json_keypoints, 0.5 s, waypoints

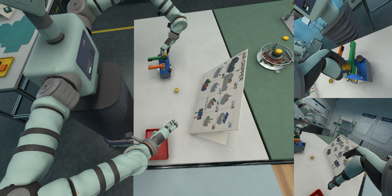R 388 -308 1085, 14 50 -85, 88 32 34, 81, tips 13 -10 103, 18 89 104, 3 90 105. L 445 195 985, 0 0 -100, 77 64 0, 16, tips 13 -25 104, 18 -56 106, 3 -51 104. Base. Camera 381 -484 1714, -8 46 -88, 99 -4 -12
{"right": {"points": [370.9, -368.4, 1187.6, 343.6, -324.1, 1068.3, 432.4, -291.6, 1102.5], "thumb": [12.6, -10.3, 103.3], "index": [17.8, 89.0, 104.3], "middle": [3.4, 89.6, 105.3]}, "left": {"points": [444.4, 195.4, 1105.3, 458.5, 206.5, 985.3, 431.1, 183.9, 985.3], "thumb": [13.2, -25.4, 103.9], "index": [18.2, -56.2, 105.5], "middle": [2.9, -50.9, 104.3]}, "base": [0.0, 0.0, 0.000]}

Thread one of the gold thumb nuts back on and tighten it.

{"right": {"points": [370.2, -367.9, 1188.0, 343.0, -323.7, 1068.7, 431.8, -291.1, 1102.9]}, "left": {"points": [443.4, 196.2, 1106.0, 458.5, 207.8, 986.1, 429.5, 185.1, 985.9], "thumb": [11.4, -24.2, 103.9], "index": [19.4, -56.9, 105.4], "middle": [3.1, -52.9, 104.5]}}
